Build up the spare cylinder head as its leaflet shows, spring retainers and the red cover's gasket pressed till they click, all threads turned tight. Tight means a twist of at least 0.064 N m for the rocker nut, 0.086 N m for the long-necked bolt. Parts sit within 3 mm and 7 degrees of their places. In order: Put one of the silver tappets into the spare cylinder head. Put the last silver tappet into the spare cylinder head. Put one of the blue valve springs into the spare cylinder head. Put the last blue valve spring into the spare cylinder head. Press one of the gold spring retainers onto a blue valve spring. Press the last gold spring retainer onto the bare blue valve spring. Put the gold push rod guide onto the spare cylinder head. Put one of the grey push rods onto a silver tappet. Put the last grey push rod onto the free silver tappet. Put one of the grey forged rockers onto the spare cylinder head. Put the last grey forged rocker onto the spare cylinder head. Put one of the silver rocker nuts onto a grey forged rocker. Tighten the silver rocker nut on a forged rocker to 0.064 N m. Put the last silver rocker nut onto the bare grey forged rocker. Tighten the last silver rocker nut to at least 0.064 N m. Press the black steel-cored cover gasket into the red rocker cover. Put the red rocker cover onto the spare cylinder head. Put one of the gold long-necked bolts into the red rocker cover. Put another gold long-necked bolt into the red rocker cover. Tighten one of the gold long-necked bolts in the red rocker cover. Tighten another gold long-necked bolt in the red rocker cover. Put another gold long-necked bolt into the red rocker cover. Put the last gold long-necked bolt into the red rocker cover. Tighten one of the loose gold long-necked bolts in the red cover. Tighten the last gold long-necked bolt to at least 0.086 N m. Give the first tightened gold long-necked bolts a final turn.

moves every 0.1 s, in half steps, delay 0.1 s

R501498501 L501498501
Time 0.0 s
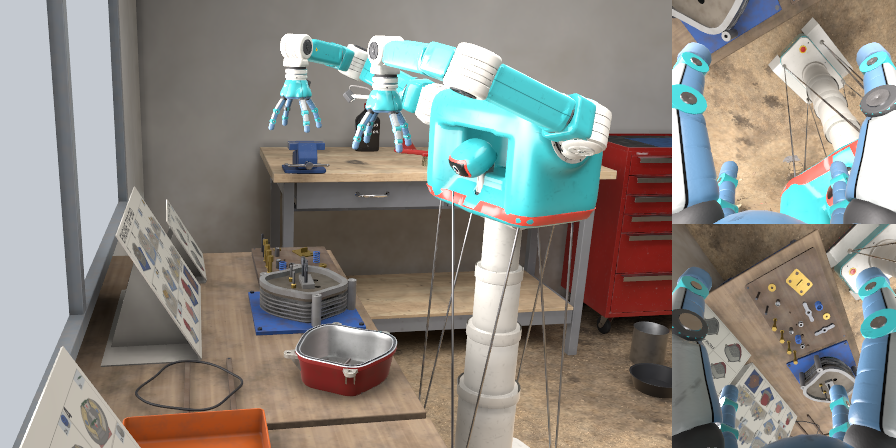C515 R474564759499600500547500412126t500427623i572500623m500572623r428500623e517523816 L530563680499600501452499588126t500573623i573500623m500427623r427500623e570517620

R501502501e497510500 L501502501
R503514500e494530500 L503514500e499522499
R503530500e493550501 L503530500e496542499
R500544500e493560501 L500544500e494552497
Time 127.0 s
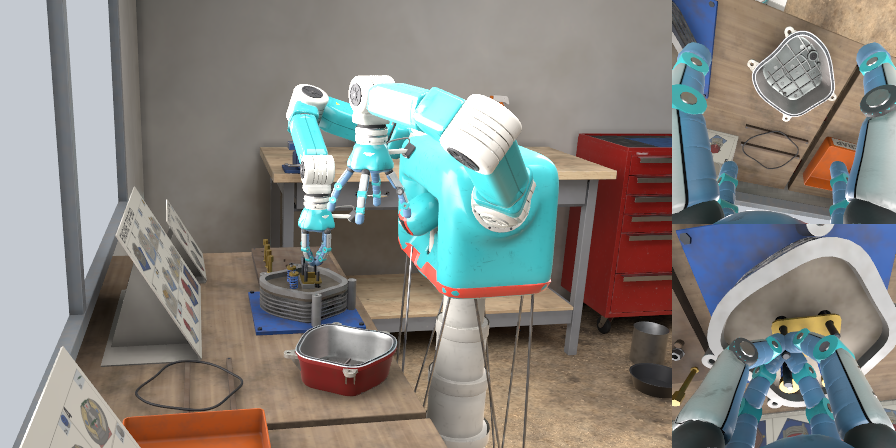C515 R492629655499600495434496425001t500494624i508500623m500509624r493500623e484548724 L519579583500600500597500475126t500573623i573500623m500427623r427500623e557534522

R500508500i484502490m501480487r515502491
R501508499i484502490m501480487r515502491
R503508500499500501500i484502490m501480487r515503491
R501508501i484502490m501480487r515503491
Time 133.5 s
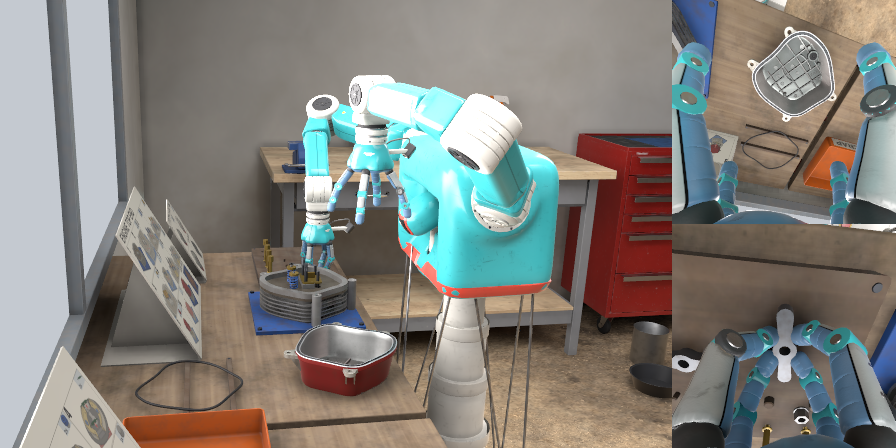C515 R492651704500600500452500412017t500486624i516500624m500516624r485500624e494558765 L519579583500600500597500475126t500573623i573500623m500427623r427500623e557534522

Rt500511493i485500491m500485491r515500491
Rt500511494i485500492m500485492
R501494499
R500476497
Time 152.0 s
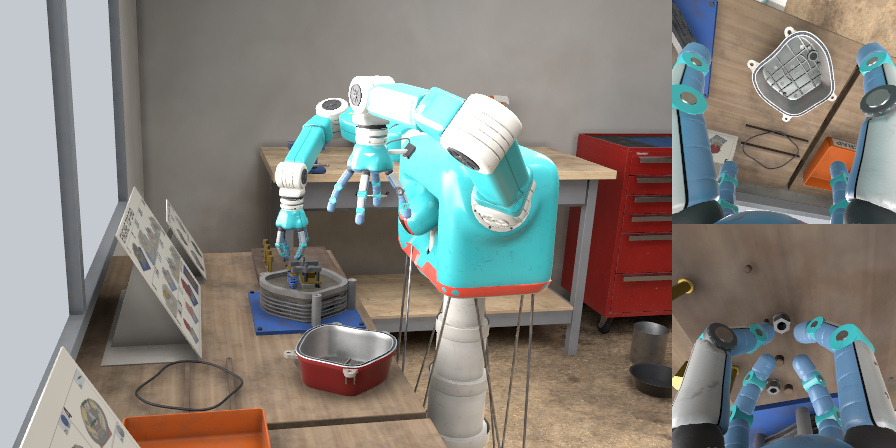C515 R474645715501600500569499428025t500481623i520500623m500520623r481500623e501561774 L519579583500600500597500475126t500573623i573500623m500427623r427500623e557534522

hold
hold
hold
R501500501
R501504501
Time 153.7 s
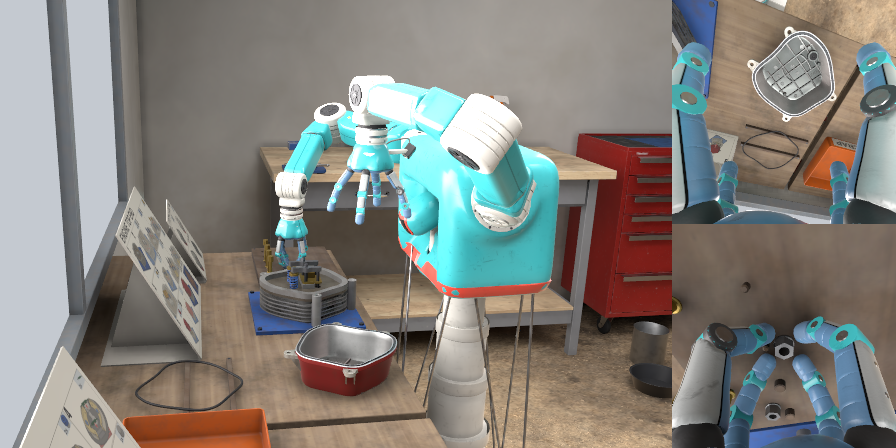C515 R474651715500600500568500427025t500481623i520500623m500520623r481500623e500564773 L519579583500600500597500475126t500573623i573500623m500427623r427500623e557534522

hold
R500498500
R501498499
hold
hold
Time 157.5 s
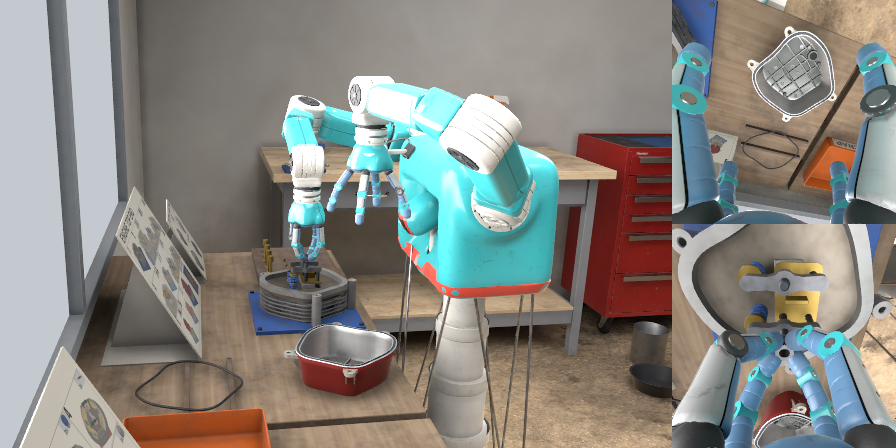C515 R487621643500600500583500444009t500490623i511500623m500512623r488500622e482553713 L519579583500600500597500475126t500573623i573500623m500427623r427500623e557534522

hold
R503500503499500501500i482500490
R503502506496500501500
R501502504
R501500501
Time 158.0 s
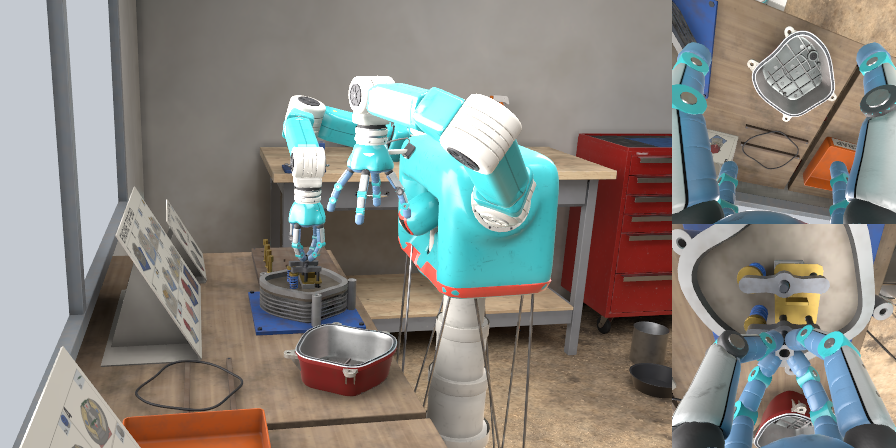C515 R487622644499600498583500444009t500490623i511500623m500512623r488500622e482554715 L519579583500600500597500475126t500573623i573500623m500427623r427500623e557534522

hold
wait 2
R501500501
R500504500
R501508499
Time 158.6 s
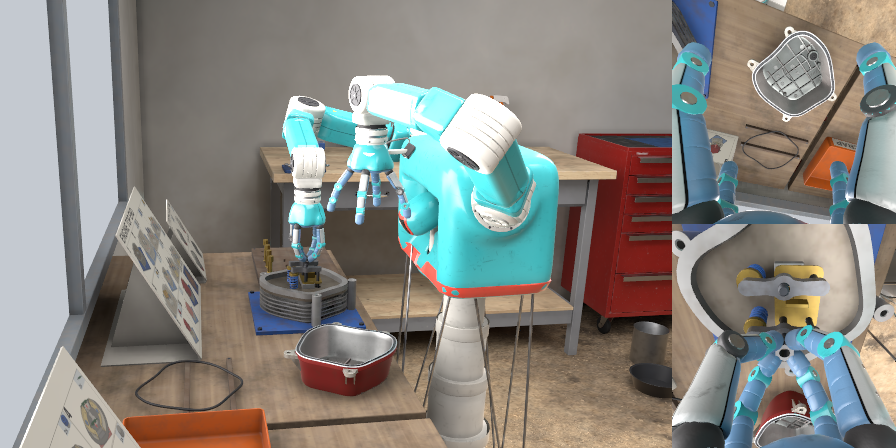C515 R487623644499600498583499444009t500490623i511500623m500512623r488500622e482554715 L519579583500600500597500475126t500573623i573500623m500427623r427500623e557534522

R503508500
R501506501
R501504501
hold
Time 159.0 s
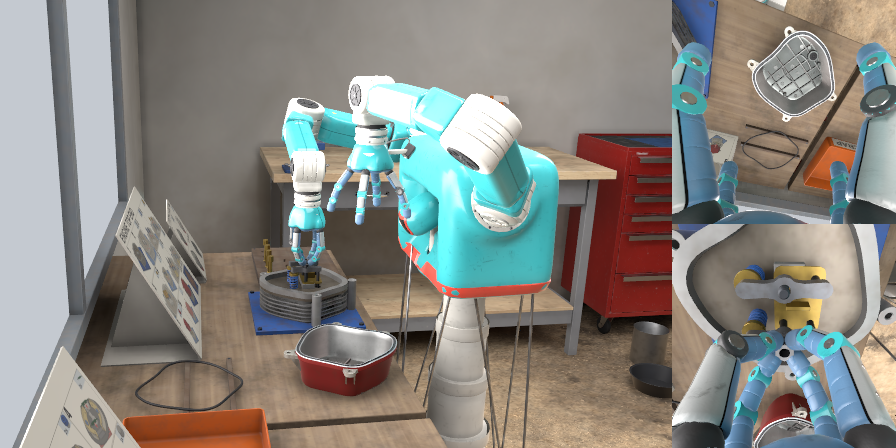C515 R487625644499600498583499444009t500490623i511500623m500512623r488500622e482555715 L519579583500600500597500475126t500573623i573500623m500427623r427500623e557534522

R503500503
hold
hold
R503500503501542499500
R503500503501584499500
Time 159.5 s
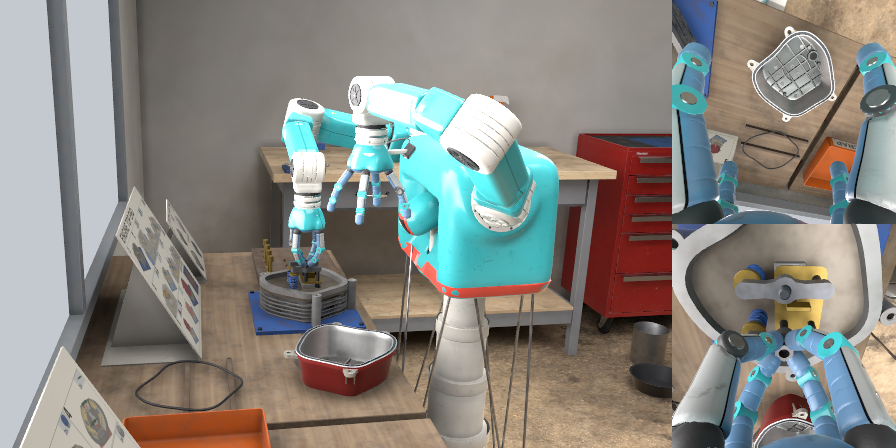C515 R487625643499600498575499434009t500490623i510500623m500512623r488500622e482555714 L519579583500600500597500475126t500573623i573500623m500427623r427500623e557534522

R504500501500598500500t500511493i483500489r517500490e504484496
R504500501500598500500
R504500501501600499500
R503500500501600499500t500511494i484500491m500483490e504486493
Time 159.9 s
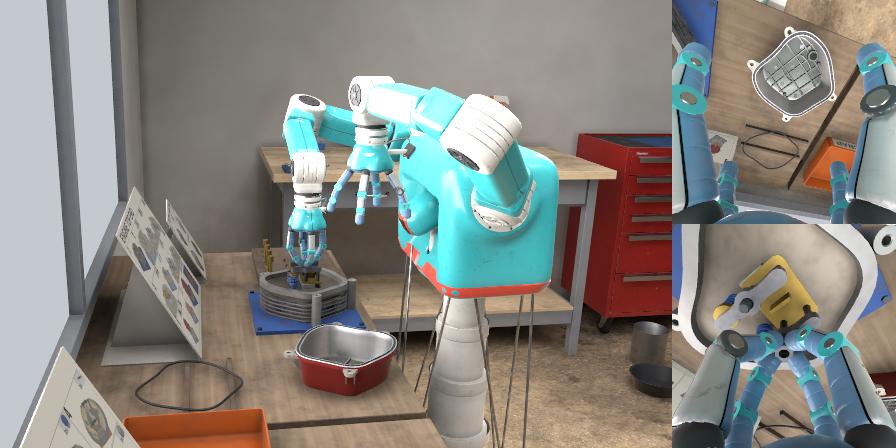C515 R487625643499600498511498401009t500490622i510500623m500512622r488500622e483552713 L519579583500600500597500475126t500573623i573500623m500427623r427500623e557534522

R503500500500600500500
R503500500500600500500
R503500500499600499500e506484494
R503500497499600499500
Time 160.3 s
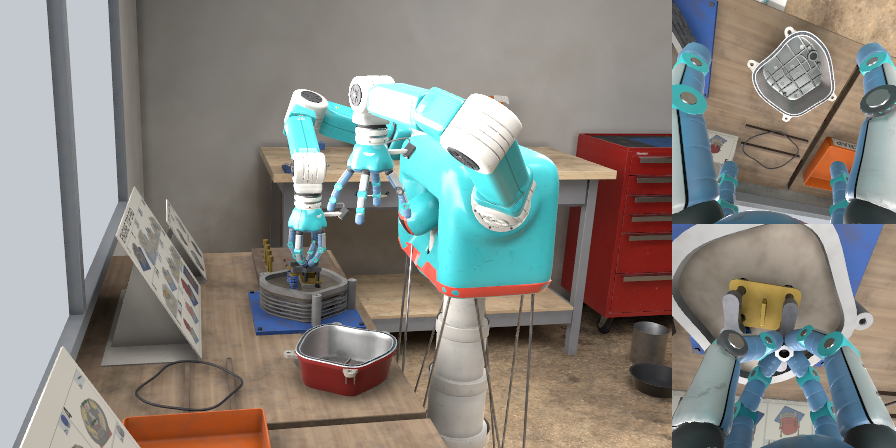C515 R487625643499600498440498420009t500489622i511500623m500512622r488500622e484549712 L519579583500600500597500475126t500573623i573500623m500427623r427500623e557534522

R503500497500600500500
R501500499501598499500
R501500499500598497500e507482490
R500500497500600500500
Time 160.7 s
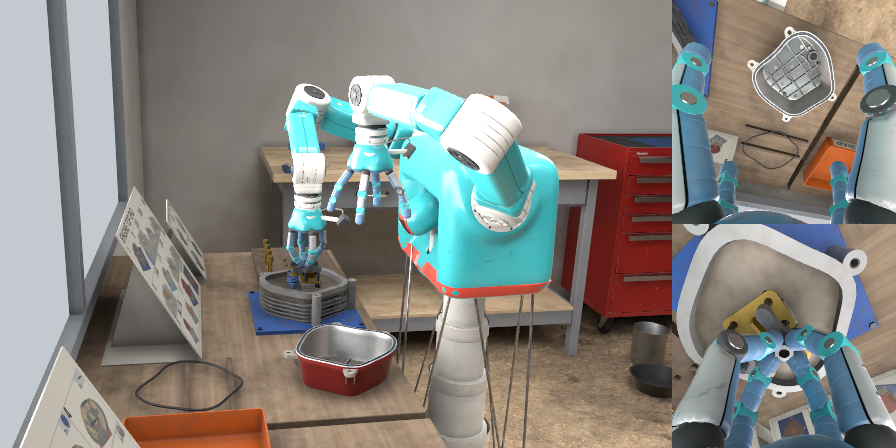C515 R487625643500600498402499482009t500489622i511500623m500512622r488500622e485545711 L519579583500600500597500475126t500573623i573500623m500427623r427500623e557534522

R500500497500600500500
R499500499500598500500
R499500499500600500500e511478489
R499500499500600500500
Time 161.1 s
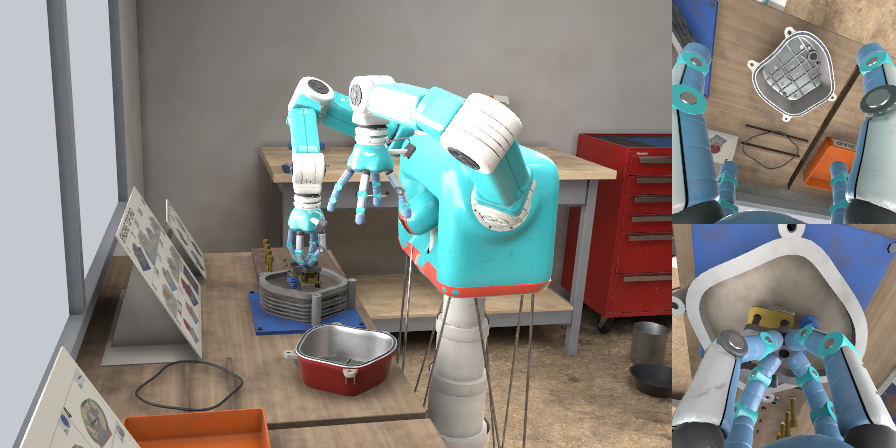C515 R487625643499600498416500554009t500489622i511500623m500512622r488500622e487541709 L519579583500600500597500475126t500573623i573500623m500427623r427500623e557534522

R499500499500600500500
R497500500500592500500e513478487
R497500500500558500500
hold
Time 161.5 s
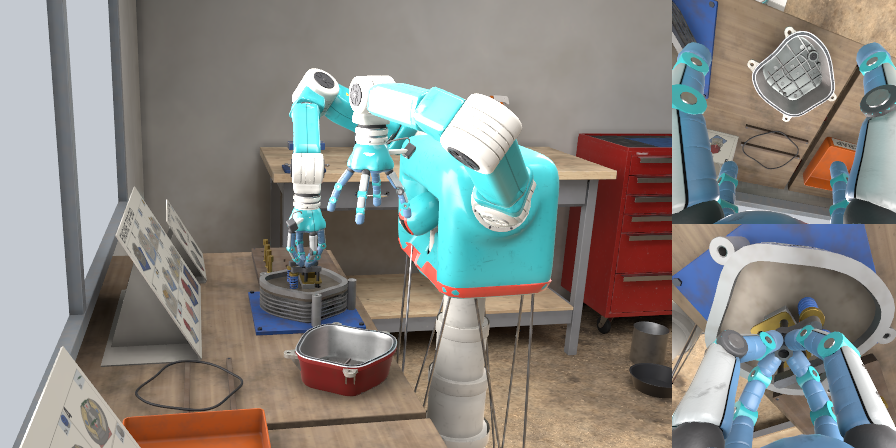C515 R487625643500600498463501593009t500489622i511500623m500512622r488500622e490537706 L519579583500600500597500475126t500573623i573500623m500427623r427500623e557534522

hold
hold
R500498500500500500500
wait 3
R500498500
hold
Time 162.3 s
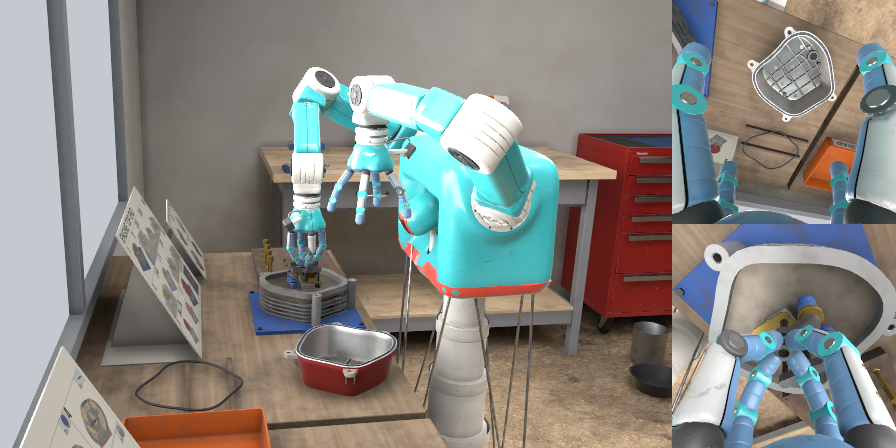C515 R487625643500600498464501593009t500489623i511500623m500512622r488500622e490536706 L519579583500600500597500475126t500573623i573500623m500427623r427500623e557534522

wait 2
Ri485499491m499484491r516499491
R500500500500498500500t500505497i492500496m499492496r508500496
R499500499499488501500t500499500i500500501m500500501r500500501
R500500500499452501500t500498500i502500500m500501500r499500500
R500498500500416500500t500497500i503500500m500502500r498500500
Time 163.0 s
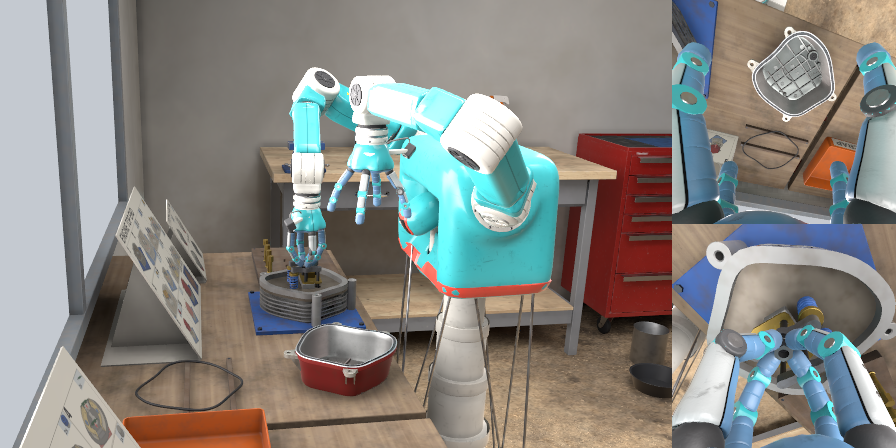C515 R487625643499600498449501586013t500487623i512500623m500514624r486500624e489538707 L519579583500600500597500475126t500573623i573500623m500427623r427500623e557534522

R501496501500398500500t500497500i504500500m500503499r497500499e489522511
R501494501499394501500t500497500i504500500r497500499
R504494501500392503500
R504492501501392501500i503500500r499500500e490518510
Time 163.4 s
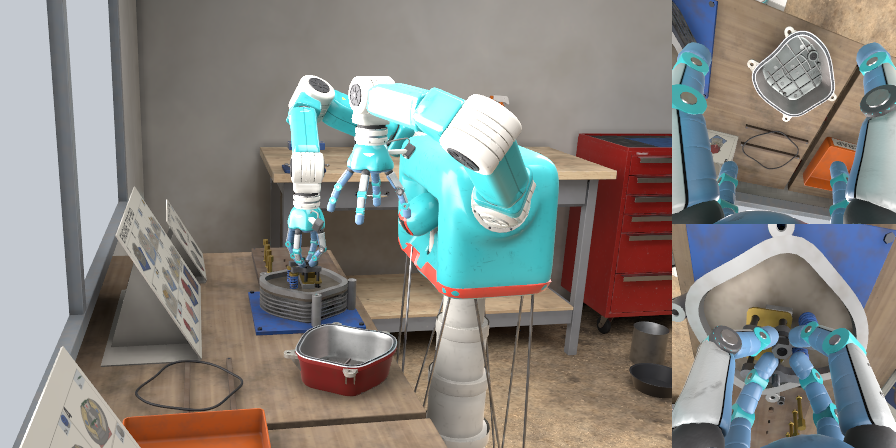C515 R487625643499600498403499524019t500484623i515500623m500516623r483500622e486543710 L519579583500600500597500475126t500573623i573500623m500427623r427500623e557534522

R503494500500392500500t500499500e491518508
R501496499500392500500t500499500
R501498501500390500500t500499500m500501500
R500498500500390500500e493518507
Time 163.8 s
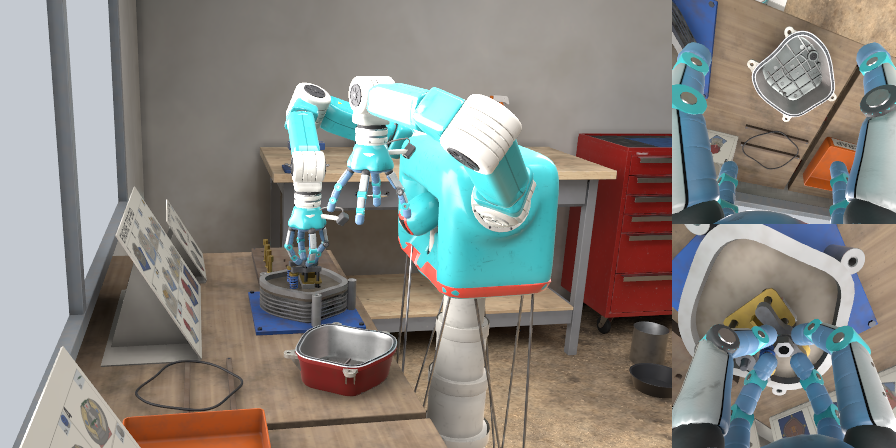C515 R487624643499600498416499446020t500483623i517500623m500517623r483500623e484547712 L519579583500600500597500475126t500573623i573500623m500427623r427500623e557534522

R501498501499392501500
R503498500499392501500
R503498500501392501500e496514501
R501498499501392501500
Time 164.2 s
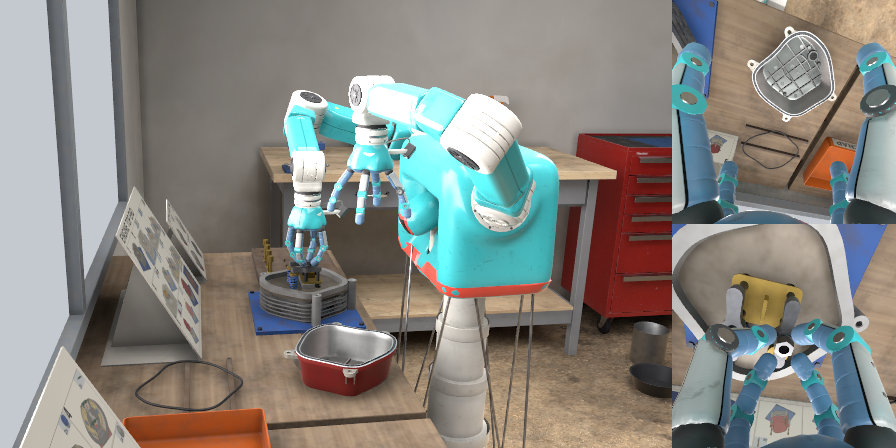C515 R487624643499600498483498402021t500483623i517500623m500518623r483500623e483551713 L519579583500600500597500475126t500573623i573500623m500427623r427500623e557534522

R501496499499392501500
R501498501499390501500e496516504
R501498501501390501500
R501498499501392501500
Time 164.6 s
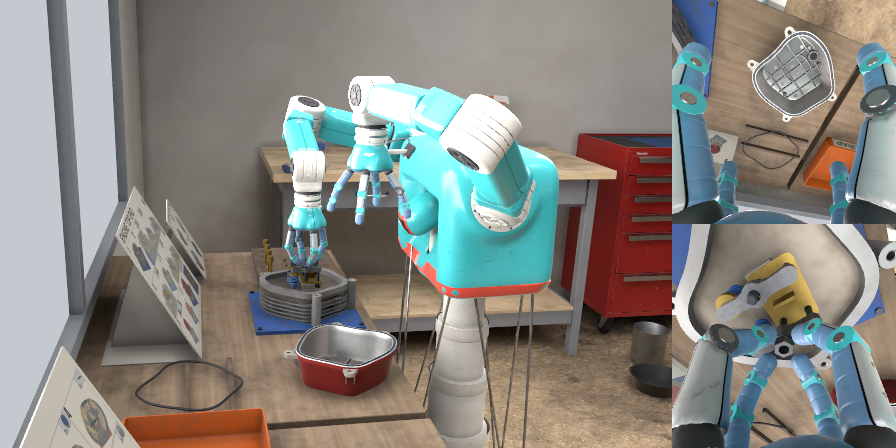C515 R487624643499600498561499421021t500483623i517500623m500518623r483500623e482554714 L519579583500600500597500475126t500573623i573500623m500427623r427500623e557534522

R501496499500392500500e497512503
R501496501499392501500
R501498501499392501500
R503498500501392501500e497512500
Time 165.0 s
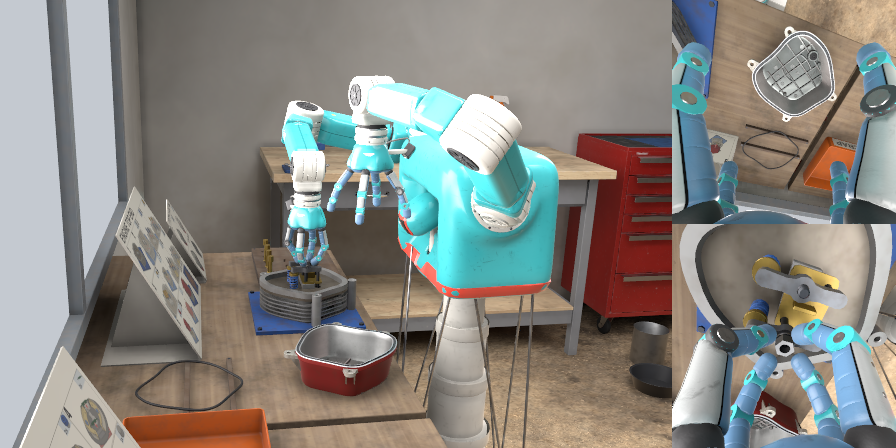C515 R487624643499600498600500490021t500483623i517500623m500518623r483500623e481558715 L519579583500600500597500475126t500573623i573500623m500427623r427500623e557534522

R501498499501392501500
R501498499499392501500e499508501
R501498501499390501500
R501496501500390500500
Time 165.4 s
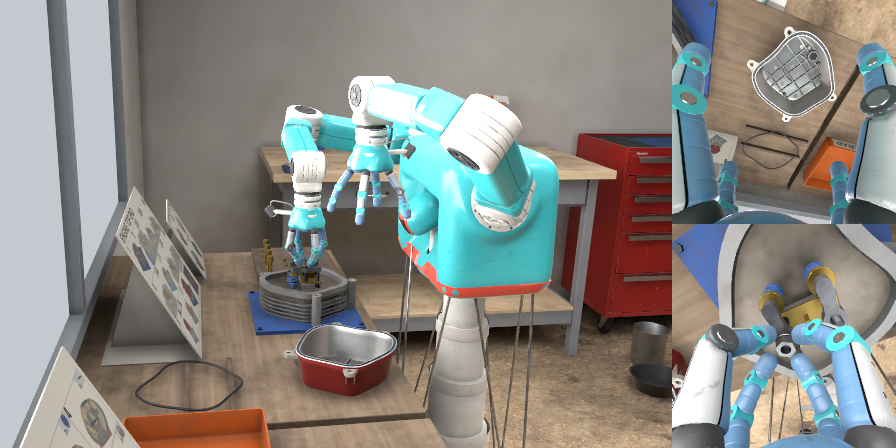C515 R487624643499600498575502566021t500483623i517500623m500518623r483500623e481560715 L519579583500600500597500475126t500573623i573500623m500427623r427500623e557534522

R501496501501392501500e499508501
R503498500500400503500
R503498500500438500500
R503498500500478500500
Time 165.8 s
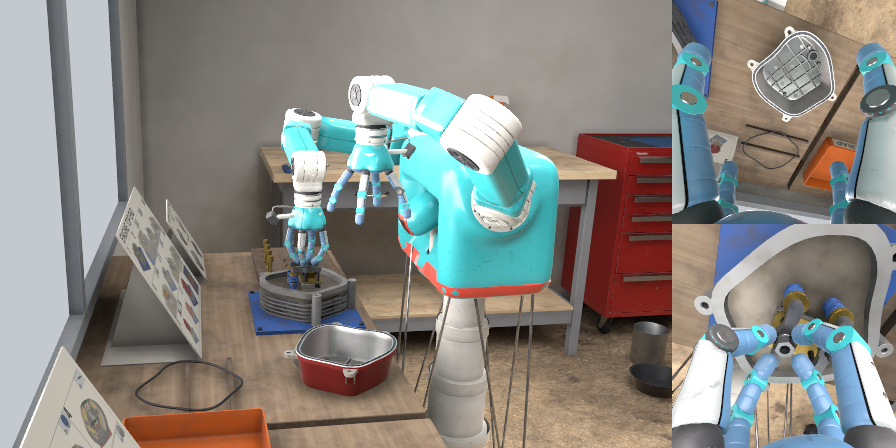C515 R487624643499600498517502599021t500483623i517500623m500518623r483500623e481562715 L519579583500600500597500475126t500573623i573500623m500427623r427500623e557534522

R500498500500496500500
hold
hold
R503496500500504500500t500504500i496500500m500497500r503500500
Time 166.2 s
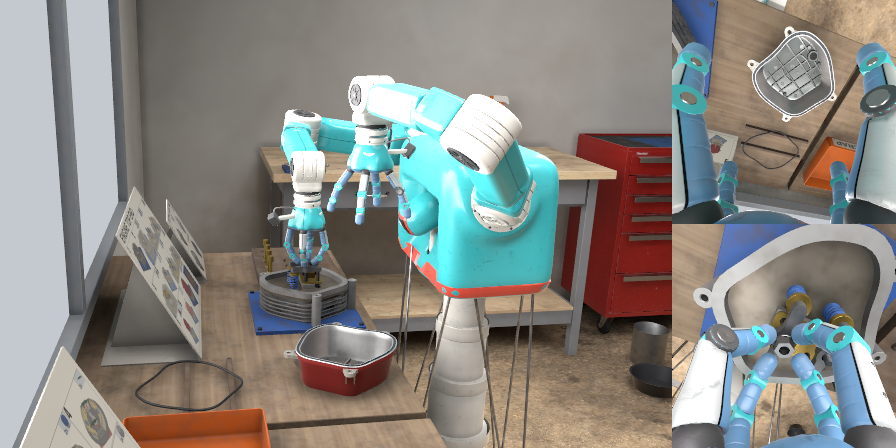C515 R487624643499600498515502599021t500483623i517500623m500518623r483500623e481562715 L519579583500600500597500475126t500573623i573500623m500427623r427500623e557534522

R503496500500506500500i495500500m500496500
R503498500500506500500t500504500i495500500r504500500
R501498501500506500500t500504500i494500499m500496500r504500500
R501498501500508500500t500504500i496500499m500496500r504500500
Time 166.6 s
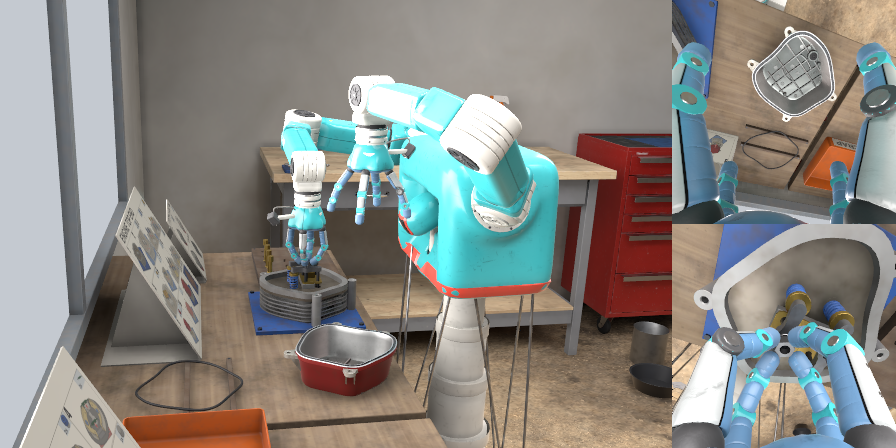C515 R487624643499600498520502598014t500487623i513500624m500514623r486500623e481562715 L519579583500600500597500475126t500573623i573500623m500427623r427500623e557534522

R503498500500514500500t500499500i500500499m500501500r504500500
R503498500500542500500t500503499i496500498m500497499r503500499
R501498501500572500500t500508496i488500494m500489495r509500495e501492499
R500498500500594500500t500512494i482500491m500483491r514500492
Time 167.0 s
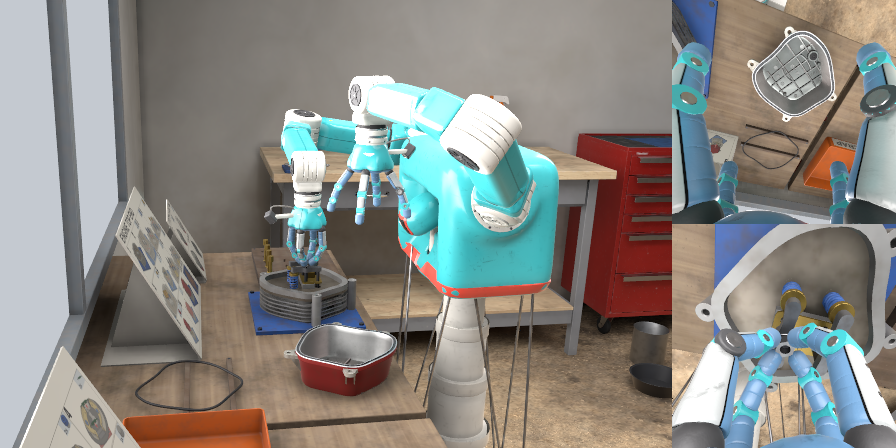C515 R487624643499600498549502587012t500488623i512500623m500514623r489500623e481561715 L519579583500600500597500475126t500573623i573500623m500427623r427500623e557534522

R501498501500604500500t500509495i486500493m500487493r510500494e501488501
R501496501500608500500
R501496501500610500500e503484500
R501496501500610500500t500510494i485500492m500486492r512500493
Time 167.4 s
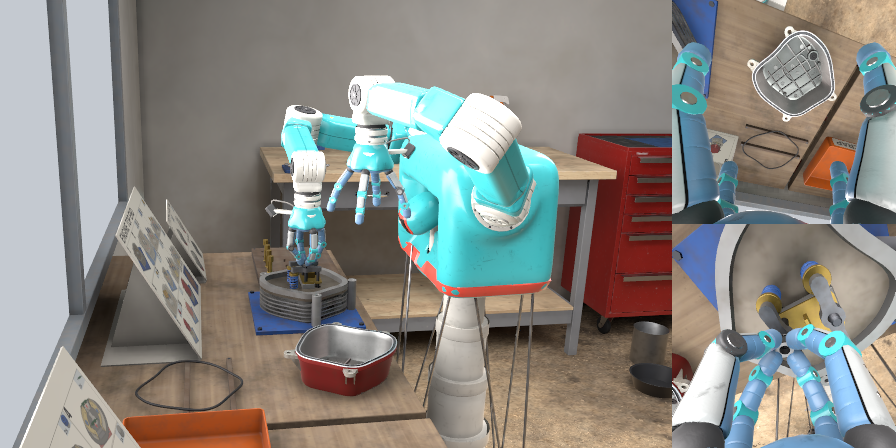C515 R487624643499600498597501525011t500488623i512500623m500513623r489500622e481558715 L519579583500600500597500475126t500573623i573500623m500427623r427500623e557534522

R501496501499610499500t500511494i484500491m500484491r513500492
R501496501499610499500t500512493i482500490m501483490r515500491e503486500
R503496503501610499500
R503496500501610499500m501483490
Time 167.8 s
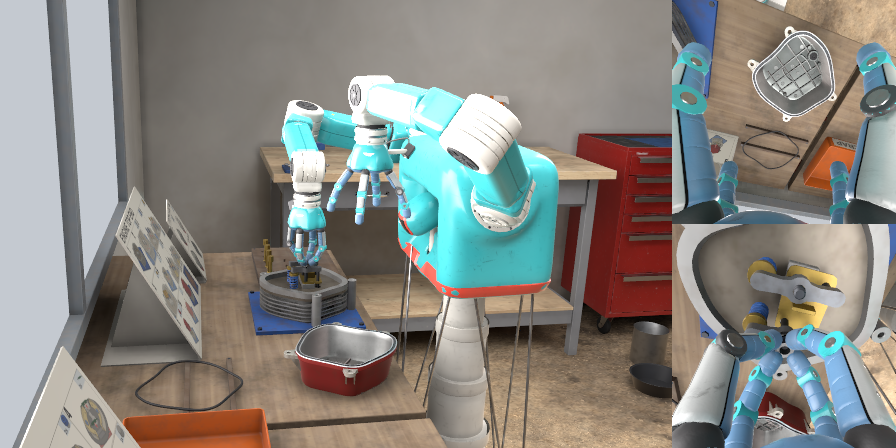C515 R487624643499600498584500445011t500489623i511500623m500513623r489500622e482556714 L519579583500600500597500475126t500573623i573500623m500427623r427500623e557534522

R503496500500610500500m501483490
R504496501500608500500e504482499
R503496500499608499500
R503496500499610499500
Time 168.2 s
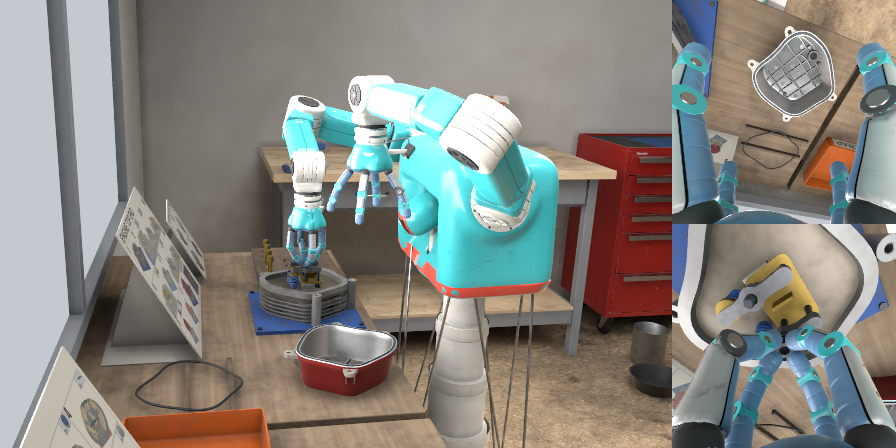C515 R487625643499600498516498401011t500488623i511500623m500513623r489500622e482553714 L519579583500600500597500475126t500573623i573500623m500427623r427500623e557534522

R503496500500610500500e506482494
R503496500501610499500
R503496500500610500500e506482494
R503496500500610500500
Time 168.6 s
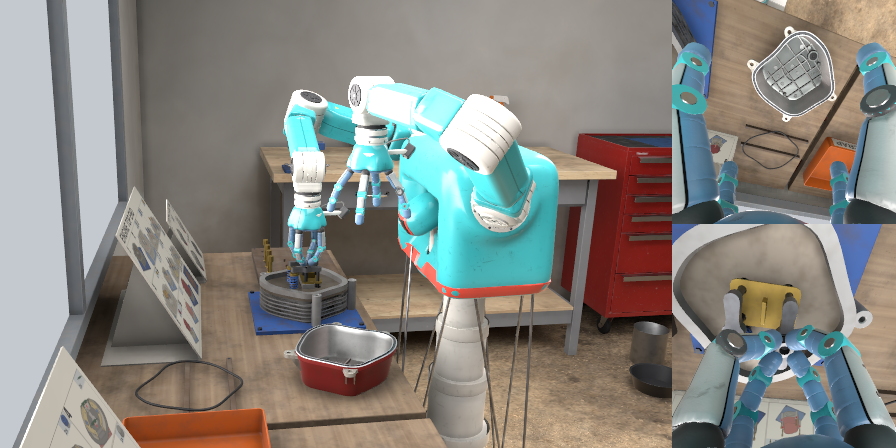C515 R487625643499600498438498422011t500489623i511500623m500513623r489500622e484549713 L519579583500600500597500475126t500573623i573500623m500427623r427500623e557534522

R503496500500610500500e507480493
R503498500500610500500
R501496501499610499500e510476493
R501496501499610499500
